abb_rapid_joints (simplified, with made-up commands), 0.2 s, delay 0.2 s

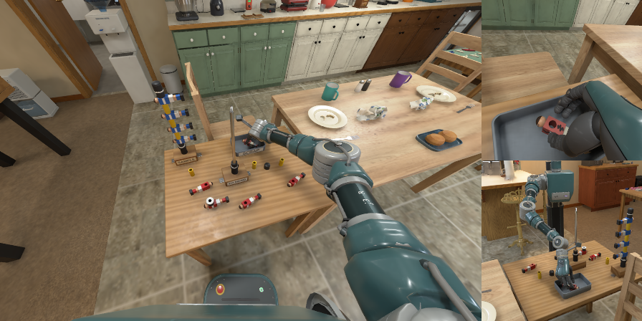R joints 72 15 -97 49 47 -40 93, 765 -41 43, 16 35 -93, 90 -44 -1, 31, tips 15 23 125, 24 68 125, 6 69 126, -10 41 59, -22 41 53. Torso joints 638. Base. Head 0 51. Camera 131 -2 653, 62 1 -78, 1 -100 0
MoveAbsJ [72.0,15.0,-97.1,48.9,47.0,-39.8,92.6], v10, fine, tool0;
g_MoveTo 30.8;
Set_thumb [15.5,23.0,124.9];
Set_index [24.2,68.4,125.3];
Set_middle [6.4,69.1,125.6];
Set_ring [-10.1,40.6,59.2];
Set_little [-22.3,40.8,53.3];
Set_torso [638.1];
Set_base [0.0,0.0,0.0];
Set_head [0.4,51.2];

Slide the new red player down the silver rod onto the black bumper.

MoveAbsJ [75.4,17.7,-95.1,55.1,47.7,-45.3,92.8], v150, fine, tool0;
g_MoveTo 30.5;
Set_thumb [15.3,23.6,124.8];
Set_index [24.2,69.0,125.3];
Set_middle [6.4,69.9,125.6];
Set_ring [-10.1,40.4,64.7];
Set_little [-20.9,38.7,57.9];
Set_base [0.0,-0.1,0.0];
Set_head [0.3,51.2];
